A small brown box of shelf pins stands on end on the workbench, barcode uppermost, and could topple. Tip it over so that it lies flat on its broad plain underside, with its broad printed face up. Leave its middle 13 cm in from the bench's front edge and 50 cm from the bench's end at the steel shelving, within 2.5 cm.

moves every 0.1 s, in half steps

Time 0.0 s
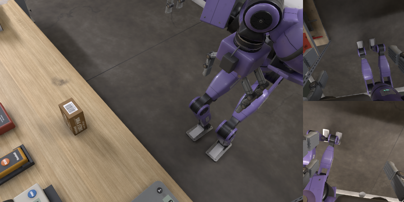C553 R517629463501600500435501576128e540589541 L560631362500600500435500576128e635598338

L500500500500500500476
L485504503499500502500
L461508506496502505500
L433514511494502508500
L410520513489502509500
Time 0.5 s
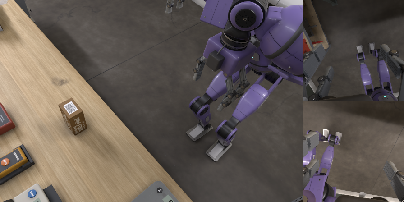C553 R517629463501600500435501576128e540589541 L549633364496600496436500577104e629598340

L398524516488502511500e428494523
L395524516490502512500e427494527
L398522516490504512500e429498529
L398524516488504514500e431504528
L395526516487502515500e430506533
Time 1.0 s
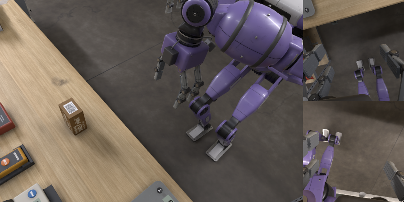C553 R517629463501600500435500576128e540589541 L520640368486598486438502578104e608597347

L395526516487502515500e431508536
L398526516487504515500e435510537
L398526516487504515500
L398528516487504515500
L396530514484504515500
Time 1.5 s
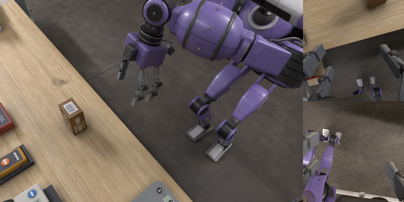C553 R517629463501600500435500576128e540589541 L492647373474593476440504580104e589601359

L396530514483504517500
L398528516484504518500
L398530516484504518500
L399532514484504518500
L412528512486504517500
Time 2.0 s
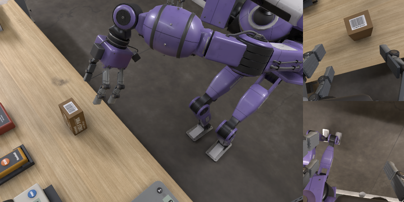C553 R517629463501600500435500576128e540589541 L464656377460584464442507581104e571610374

L433522508487504515500
L461512506491504511500
L485504503
hold
hold
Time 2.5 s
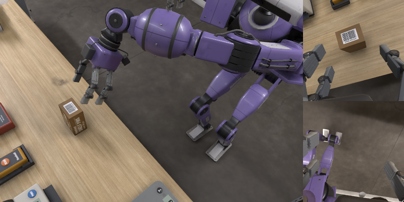C553 R517629463501600500435501576128e540589541 L457658378454580461444508582104e566614380

L497502497
L488510490497500503500
L477522478495500506500
L465536467492500509500
L457540461491500511500
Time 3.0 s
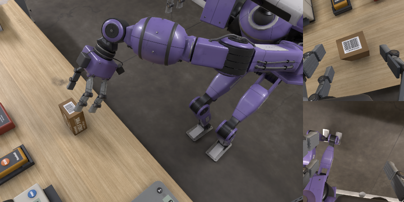C553 R517629463501600500435501576128e540589541 L451664372450576458443509582104e564618381

L462534468491500511500
L471526475494500508490
L482516484495500506500
L489510491496500505460
L494504495499500502462
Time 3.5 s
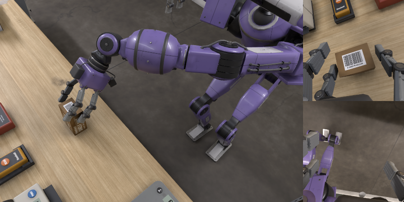C553 R517629463501600500435501576128e540589541 L445670367446571454443509581079e561625384

hold
hold
L501492493496500505500
L500486484492500509493
L502480467489500517504
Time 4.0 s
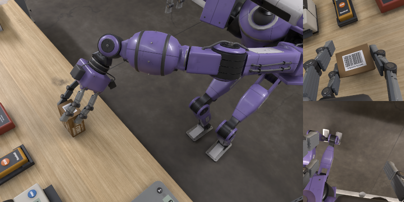C553 R517629463501600500435501576128e540589541 L444668365443566451442510581068e562624382

L506480455483500523500
L507488448479500524500
L506500453481500523500e521492466
L504512464484500518500e511496481
L504514477490500512500e506504487
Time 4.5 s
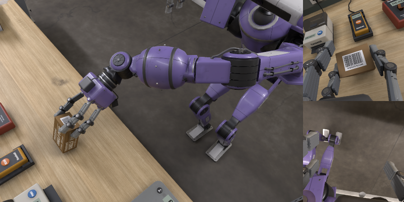C553 R517629463501600500435501576128e540589541 L446668353432544442440511579068e568621372

L503508490495500506500
hold
hold
hold
L511502509
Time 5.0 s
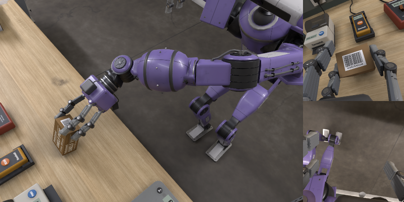C553 R517629463501600500435501576128e540589541 L446669352431542441440511579068e569622371

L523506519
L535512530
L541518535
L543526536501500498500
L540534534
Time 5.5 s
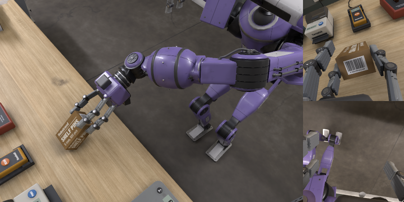C553 R517629463501600500435501576128e540589541 L457673361431542441440512579068e572618367

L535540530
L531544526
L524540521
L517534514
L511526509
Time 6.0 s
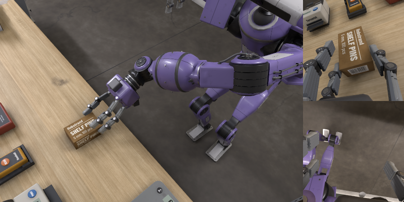C553 R517629463501600500435501576128e540589541 L464683367431542441440511579068e572620366

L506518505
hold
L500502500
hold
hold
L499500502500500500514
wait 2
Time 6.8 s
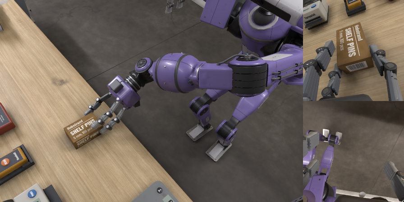C553 R517629463501600500435501576128e540589541 L464685367431542441440511579068e572621366

hold
hold
hold
L504492501500500500540
L513474506500500500540
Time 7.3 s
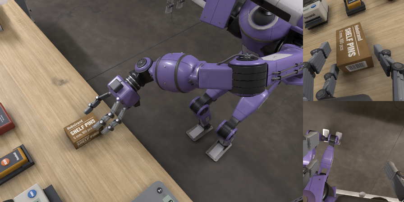C553 R517629463501600500435501576128e540589541 L464684367431542441440511579089e572620366

L527450512500500500539
L541430516e532438493
L556422511e543432487
L569426506
L568440497
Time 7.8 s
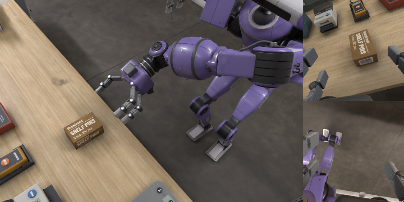C553 R517629463501600500435501576128e540589541 L477666370431542442440511579128e582605362

L558456494
L539474494
hold
hold
hold
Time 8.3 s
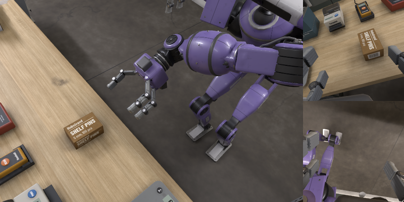C553 R517629463501600500435501576128e540589541 L486660369431542442440511579128e590600358

hold
hold
hold
L500500500
hold
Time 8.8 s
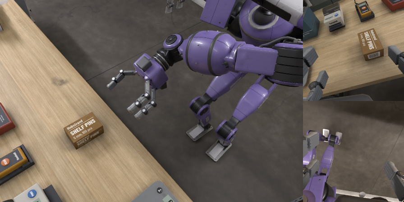C553 R517629463501600500435501576128e540589541 L486660369431542441440511579128e590600358

hold
hold
hold
hold
hold
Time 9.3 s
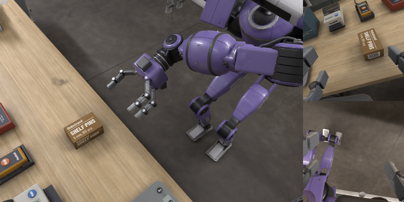C553 R517629463501600500435501576128e540589541 L486660369431542441440511579128e590600358

done
